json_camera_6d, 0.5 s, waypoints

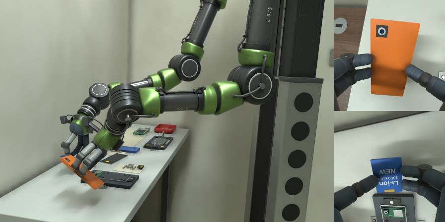R -320 159 1101, -29 96 3, 24 5 97, 30, tips 0 -24 129, 12 23 131, -12 23 131. L -226 162 880, -61 79 6, 15 3 99, 45, tips 0 31 129, 12 -31 131, -12 -31 131. Base. Camera 410, 5 -98 -17
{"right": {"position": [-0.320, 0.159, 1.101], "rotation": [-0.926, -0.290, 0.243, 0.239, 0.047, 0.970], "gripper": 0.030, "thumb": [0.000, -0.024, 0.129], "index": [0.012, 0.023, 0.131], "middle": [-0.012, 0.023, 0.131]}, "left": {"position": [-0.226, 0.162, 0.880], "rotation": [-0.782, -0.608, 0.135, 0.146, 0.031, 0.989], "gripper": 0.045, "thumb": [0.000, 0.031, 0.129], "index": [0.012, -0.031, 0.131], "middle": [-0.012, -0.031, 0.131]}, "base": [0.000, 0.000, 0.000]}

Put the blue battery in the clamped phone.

{"right": {"position": [-0.291, 0.153, 1.090], "rotation": [-0.814, -0.485, -0.319, -0.335, -0.056, 0.940], "gripper": 0.016, "thumb": [0.000, -0.016, 0.126], "index": [0.012, 0.018, 0.129], "middle": [-0.012, 0.018, 0.129]}, "left": {"position": [-0.226, 0.162, 0.880], "rotation": [-0.782, -0.608, 0.135, 0.146, 0.031, 0.989], "gripper": 0.029, "thumb": [0.000, 0.008, 0.117], "index": [0.012, -0.011, 0.122], "middle": [-0.012, -0.011, 0.122]}, "base": [0.000, 0.000, 0.000]}
